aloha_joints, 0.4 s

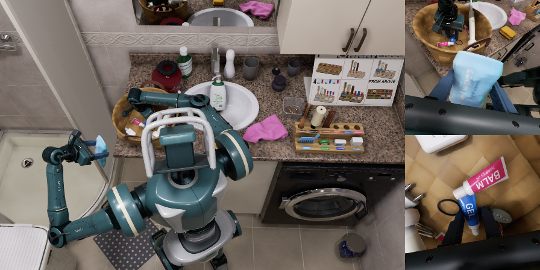R joints 78 6 -85 56 -109 95 -51, 563 -68 901, 0 -19 -98, 98 18 -4, 32. L joints 28 48 -2 119 -78 92 -34, 397 200 1086, 14 -77 -62, -98 -18 0, 61. Torso joints 418. Base. Camera -460 182 2327, 48 -25 -84, -49 -87 -2
[0.486, 0.844, -0.031, 2.075, -1.359, 1.612, -0.595, 0.56, 1.354, 0.109, -1.475, 0.972, -1.911, 1.656, -0.893, 0.29, 0.418, 0.000, 0.000, 0.000]

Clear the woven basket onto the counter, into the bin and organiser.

[0.486, 0.845, -0.031, 2.075, -1.359, 1.612, -0.595, 0.54, 1.357, 0.101, -1.475, 0.957, -1.910, 1.655, -0.900, 0.26, 0.418, 0.000, 0.000, 0.000]
